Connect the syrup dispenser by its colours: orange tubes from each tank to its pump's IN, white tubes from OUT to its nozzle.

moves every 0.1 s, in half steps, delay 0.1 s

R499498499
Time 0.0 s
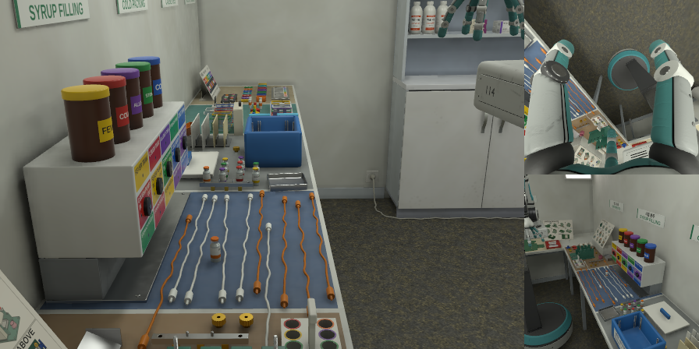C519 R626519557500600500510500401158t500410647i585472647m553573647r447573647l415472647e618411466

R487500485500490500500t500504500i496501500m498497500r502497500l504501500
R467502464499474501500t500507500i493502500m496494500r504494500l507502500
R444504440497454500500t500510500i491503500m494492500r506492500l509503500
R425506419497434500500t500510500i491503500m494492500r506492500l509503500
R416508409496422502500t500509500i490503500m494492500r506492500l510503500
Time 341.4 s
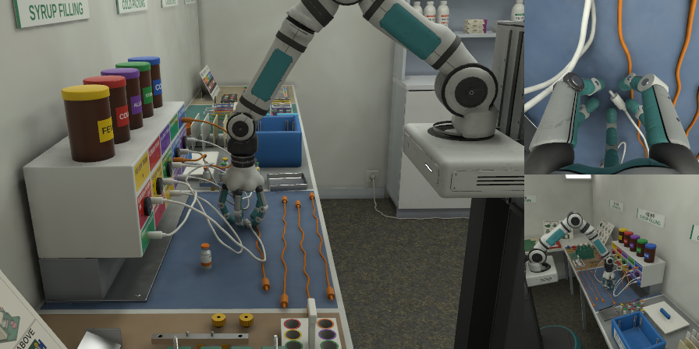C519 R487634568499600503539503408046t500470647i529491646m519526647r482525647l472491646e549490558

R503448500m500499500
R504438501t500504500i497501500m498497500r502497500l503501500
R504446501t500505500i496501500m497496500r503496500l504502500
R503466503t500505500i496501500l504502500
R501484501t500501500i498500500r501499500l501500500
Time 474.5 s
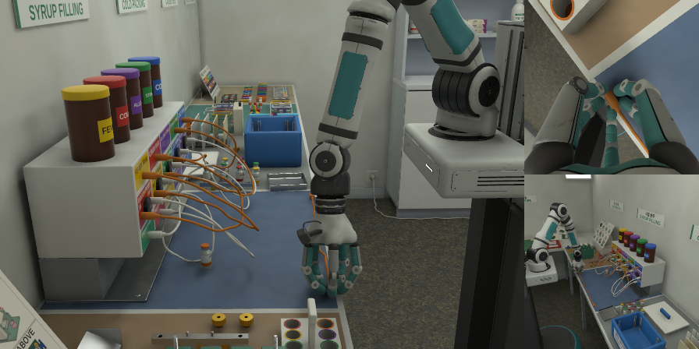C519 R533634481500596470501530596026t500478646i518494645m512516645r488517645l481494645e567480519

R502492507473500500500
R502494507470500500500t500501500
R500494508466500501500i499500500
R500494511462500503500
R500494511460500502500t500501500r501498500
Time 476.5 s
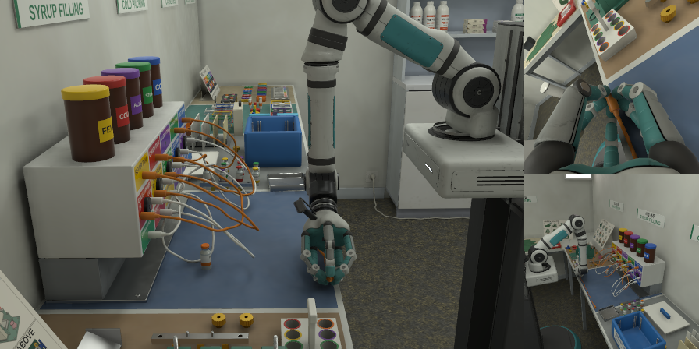C519 R533631484498548412501588548012t500484645i512496644m508510643r492510644l487496644e542499540

R501496501i481506487l519505487
R501494501
R501488501m490486489
R503480503i481505487r511486488
R503474503l519505487
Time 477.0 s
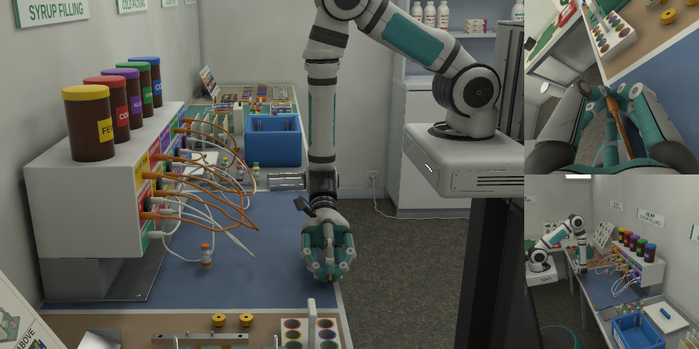C519 R533629484498548412501588548011t500484644i512497643m507510643r492510643l487496643e544497541

R501468501
R500472500
R501484501
hold
hold
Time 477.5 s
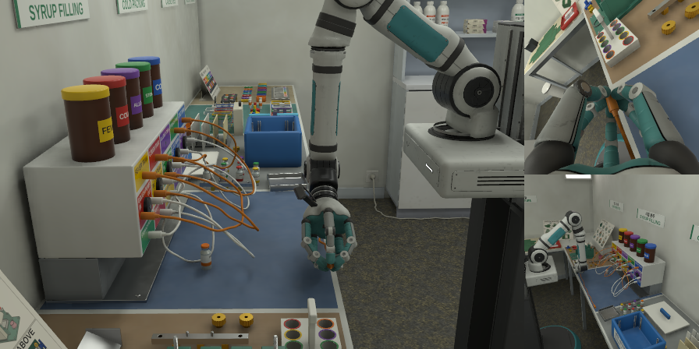C519 R533624484498548412501588548011t500484645i512497643m507510643r492510643l487496643e547492541

Rm490487490r511487489l520504487
R495486506500500503500
R482464513499504507500
R468438525499508513500
R456418539498512520500
R448408547498514523500
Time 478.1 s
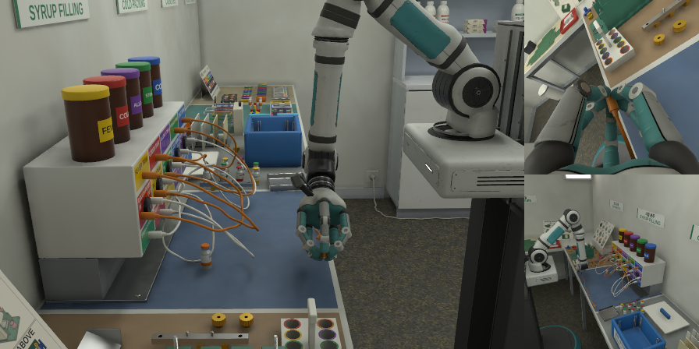C519 R527614488491548413497588548011t500484645i512497643m507510643r492510643l488496643e556483546

R445410553500516524500
R443414559501518523500i481504487l520503487
R443418565501520523500t500516490i478505484m488484487r513485487l523504484
R443424570495532512500t500517488i476505482m487483485r514484485l524505482
R442432574484554491500t500520487i473506479m485481483r516481482l527506479
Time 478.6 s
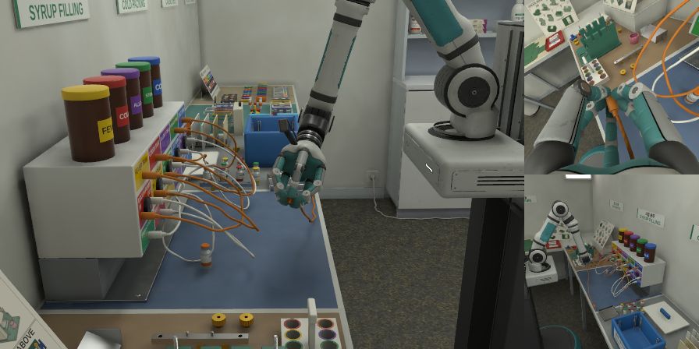C519 R511591504466543416487586550011t500484644i512496643m507509643r492509643l488496643e575470553

R439440577474570476500t500521486i472507477m485480481r516480481l528506477
R441450576465578467500i472507478m485480482
R439460577455580464500r516481482
R438468576448578465500
R432476576444574470500
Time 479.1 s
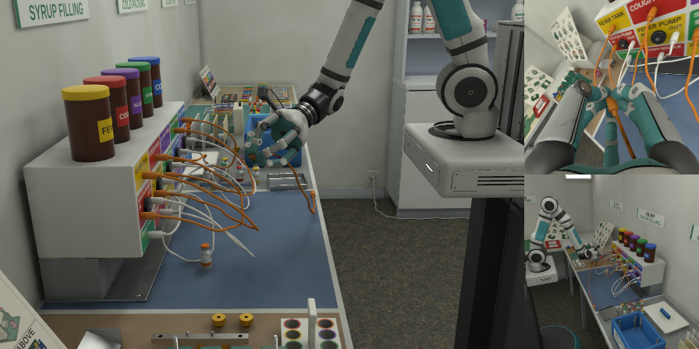C519 R493577525428535440534593513010t500485644i511496643m507509643r493509643l488496643e586465554

R424486574438572473500
R419494567440564477500
R421502553446554482500
R425506540457540488500
R429510530471528493500
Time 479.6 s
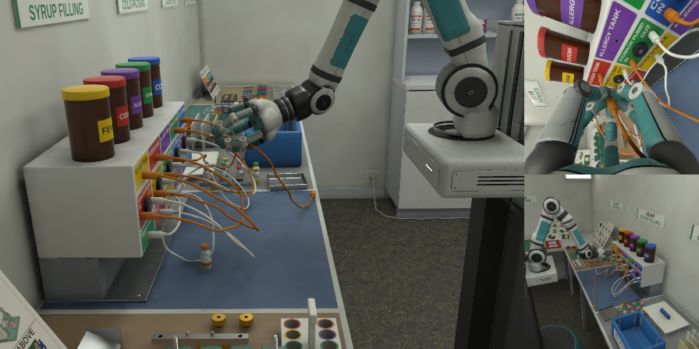C519 R472574544409529471541572444010t500485644i511496643m507509643r493509643l488496643e578468554

R433514522483516498500i472506477m485481482l529505477
R436518517493508502500
R444516514i473509478m484479480r516479479l527509479
R458512510500500503500
R478506507
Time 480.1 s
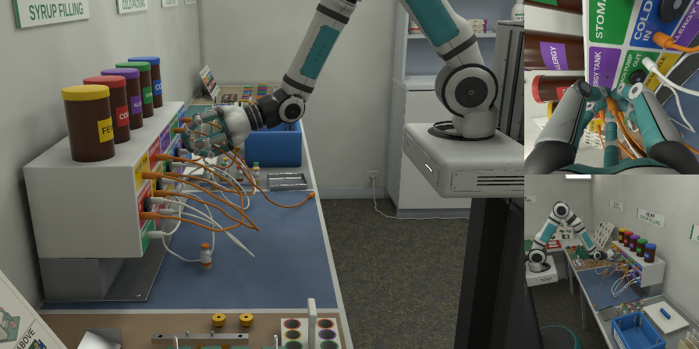C519 R455578549407528478535565433010t500485644i511496643m507509643r493509643l488496643e568474555

hold
R501498501
hold
R501498501
hold
hold
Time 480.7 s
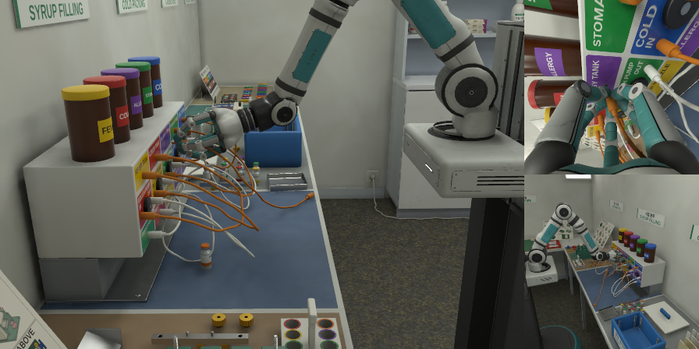C519 R452579550406527478535565433009t500485644i512497643m507509643r493509643l488496643e565476556

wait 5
R500496500500502500500
R494496500
R492496500500502500500
R490498502
R490498502
R490498502
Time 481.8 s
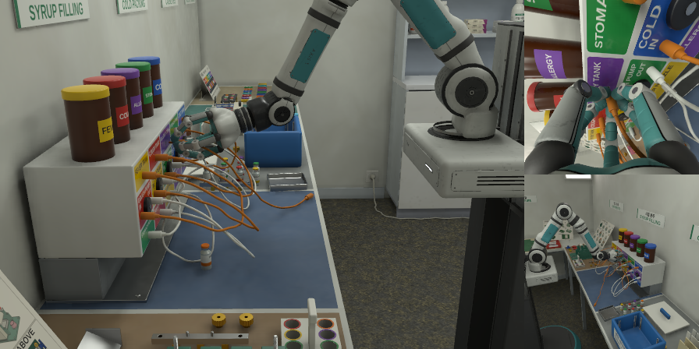C519 R450579549406527479534565432009t500485644i512497643m507509643r493509643l488496643e564477555

R492498500
R493498502
R492498500
R489498500
R501498501
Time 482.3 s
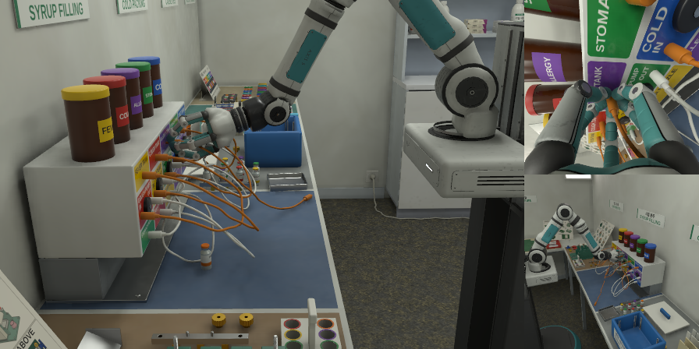C519 R448579550406527479534565432009t500486644i512497643m507509643r493509643l488497643e563478555

hold
hold
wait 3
R501498501
R497498500
R492498500
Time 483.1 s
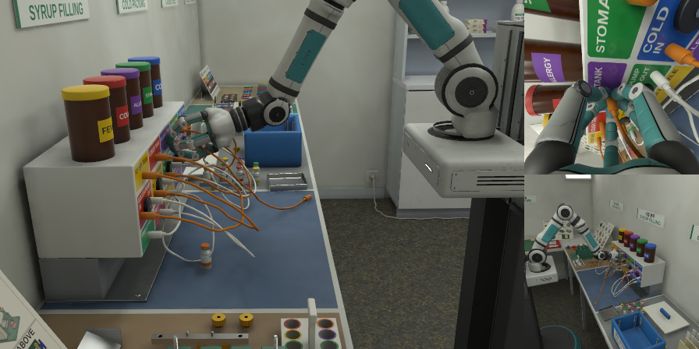C519 R448579550406527479534565432009t500486643i512497643m507509643r493509643l488497643e563477555

R486498501
R482498499
R476498500
R473498500
R473500500
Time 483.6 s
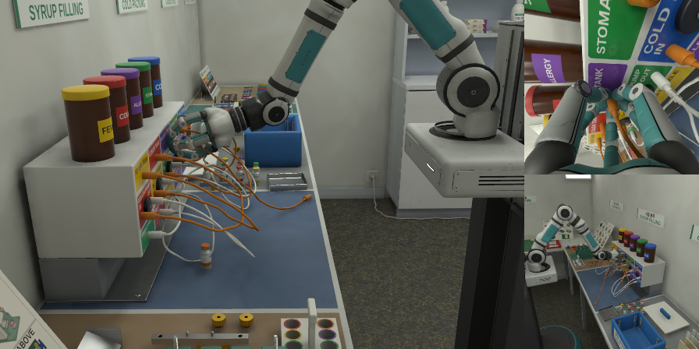C519 R447578550406527479534565432009t500488642i512498643m507510643r493510643l488498643e562478555

hold
hold
R490498499t500514492i475506482m485479482r515479482l524505482
R501498499t500505498i487502492m493489492r507489492l512501492
R508498500t500495503i503497501m502502501r498502501l497497501
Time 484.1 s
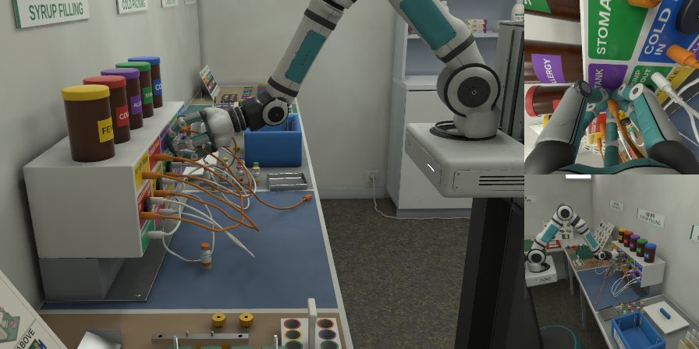C519 R447579550406527479534566432009t500488642i512498643m507510643r493510643l488498643e563478555

R514496499t500491504i509495503m505507503r495507503l492496503
R518496501t500490504i509495503m505508503r495508503l491496503
R520494502t500492504i508496503m504507503r496507503l493497503
R514496502t500498501i503499501m502503501r498503501l497499501
hold
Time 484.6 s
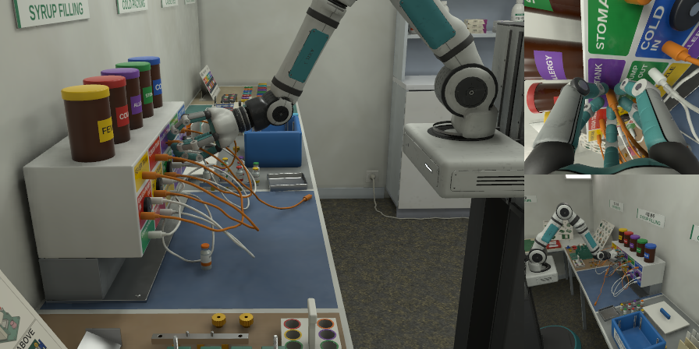C519 R450578550406527479534565432029t500477648i521493647m513518647r487518646l479493647e565476555

Rt500502499i499501500m500499500r500499500
Rt500505499i496502500m498497500r502497500l503501500
Rt500506500i495502500m497496500r503496500l504501500
Rt500505500i494502500m497496500r503496500l504501500
Rt500505500i494502500m497496500r503496500l505501500
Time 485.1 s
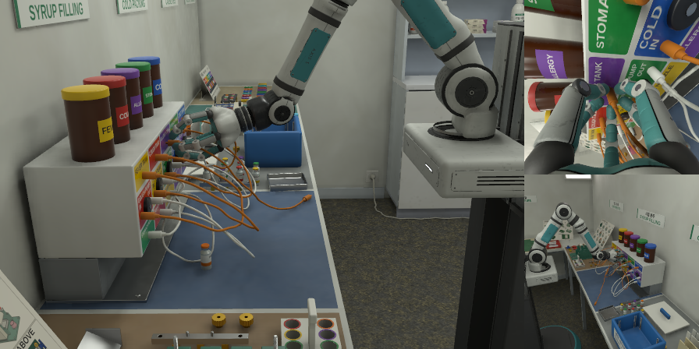C519 R451578550406527479534565432021t500482647i518494647m511515647r489515647l482494647e565476555

Rt500505500i494502500m497496500r503496500l505502500
Rt500505500i494502499m497496500r503496500l505502500
Rt500500499i499500499m499499500r503496500l505502500
Rt500499499r500499500l505502500
Rt500507497i491503495m495492495r505493496l507502496
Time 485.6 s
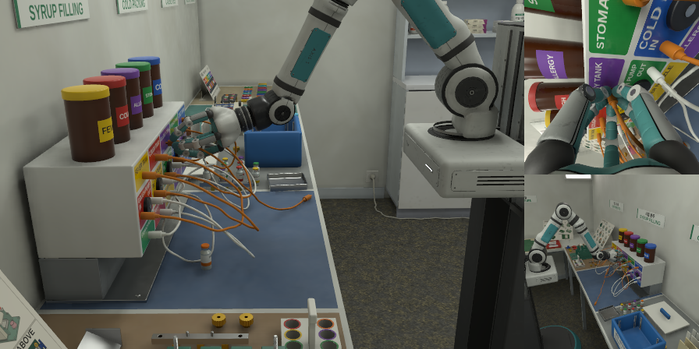C519 R451578550406527479534565432014t500485647i514496648m509513648r492512648l487496647e565476555

Rt500517491i477507486m487482486r512483486l519506486
Rt500521488i471509480m482476480r516478480l525508480
hold
Rt500521486i470509477m482476478r517477479l527508479
Rt500524484i467510474m480473475r519475476l529509476
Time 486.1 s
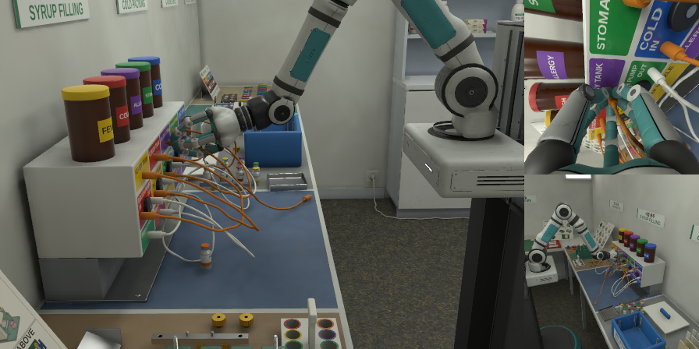C519 R450578550406527479534566432009t500488646i512497647m508510646r492510646l489497646e565476555

Rt500526481i465511470m479471471r521473472l532510472
Rt500526482
hold
R500500500
R494500500
R487500499
R482500499
R477500498
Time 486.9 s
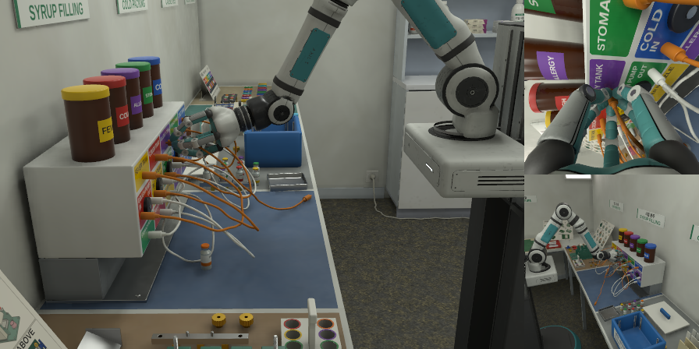C519 R450578550406527479534566432009t500489646i512498646m508511646r493510646l489498646e564477555

R472500498
R472500498
R477500498500500500500
hold
hold
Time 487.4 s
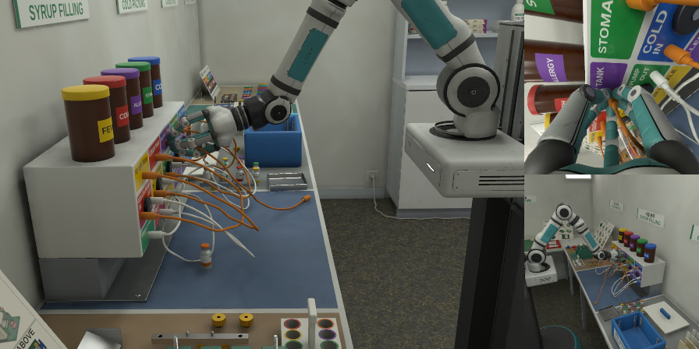C519 R448578550406527479534566432009t500489646i512498646m508511646r493510646l489498645e564477555

R493500499t500524483i465509472m479471472r520472473l531508474
R503498500t500516489i475506481m484479481r514480482l522505483
R506498500500500500500t500499497i494500494m496495494r503496494l504500495
R507498501t500488501i509495500m505507500r494508500l489495501
R513498501t500486501i511495500m507509500r493510501l487495501
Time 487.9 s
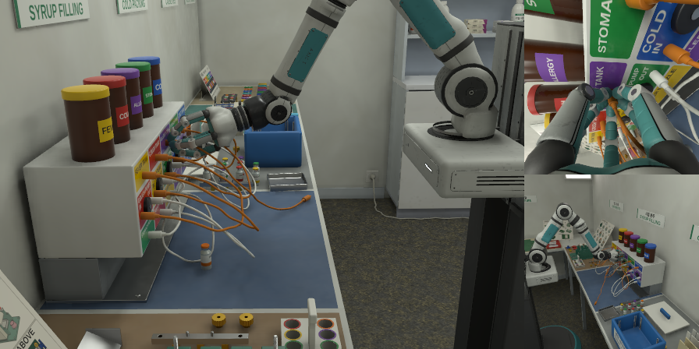C519 R449578550406527479534566432013t500485645i514496645m509512645r491511645l487496645e564477555

R521496501t500487502i512495501m507510501r493511502l487495502
R528492502t500495500i507497501m504506501r496506501l494498501
R534488501i502499501m501502501r499502501
R538482500t500502500l501500500
R537476501r501499500
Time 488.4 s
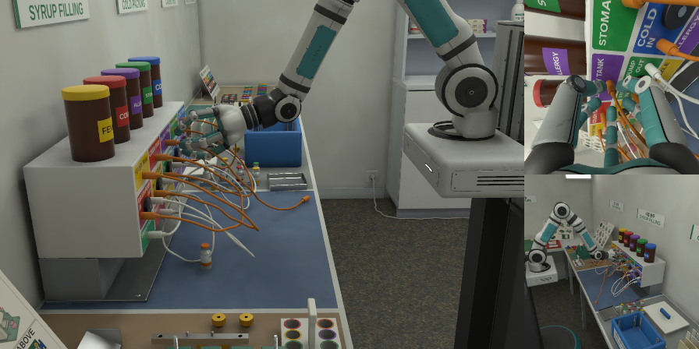C519 R455576550406527479534566432035t500474646i524492647m515520647r485521647l476492646e568474555

R524484500
hold
Rm498498499
hold
R503496503m497498498
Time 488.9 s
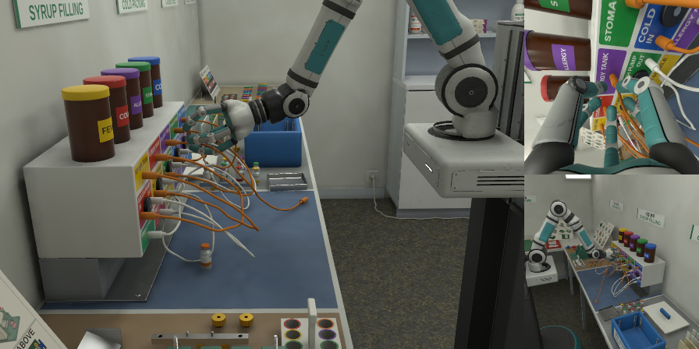C519 R459574550406527479534566432034t500476647i524492647m516521648r486520647l477492646e572471555

Rm497498498
hold
Rm497498498
R507496501m497497498
R521492501
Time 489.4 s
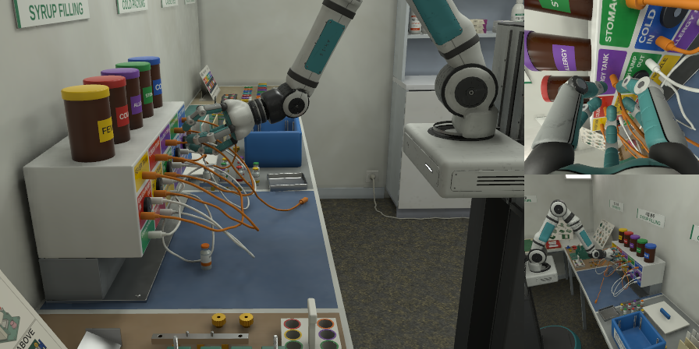C519 R459574550406527479534566432034t500476647i524492647m515520647r486520647l477492646e573471555

R540484504500502500500
R561478507501502499500
R578476512508498497500
R584482524540482501500m497498499
R582490535571464506500m500500501
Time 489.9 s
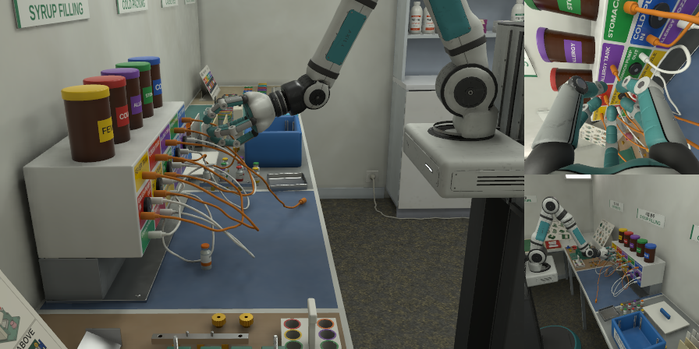C519 R476569552407530479537574443031t500476647i524492647m513518645r486520647l477492646e588465554

R572502542587454506500m501501501
R563512547591450505500m502502501
R554518547591446505500
R549520548589444506500
R544520546588442505500
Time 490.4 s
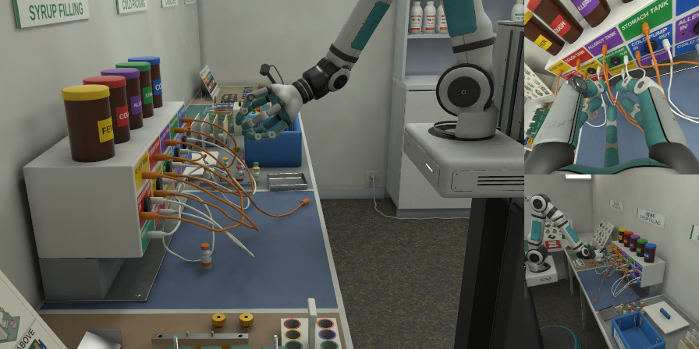C519 R493573564418548469537586534033t500476647i524492647m514520646r486520647l477492646e599462556

R541520544585438505500
R538522541582434505500
R537524540578434504500
R534522540577430503500
R535522538575428501500
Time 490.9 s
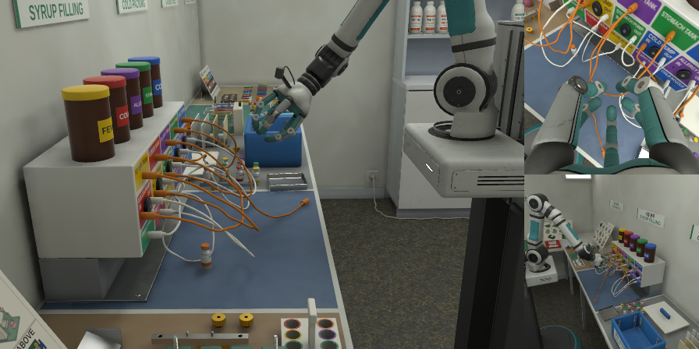C519 R504580575435569469490533594033t500476647i524492647m514520647r486520647l477492646e602462557

R534520537572424501500
R533520536569422502500
R533522536566420499500
R534522537564418496500
R533522538561416493500
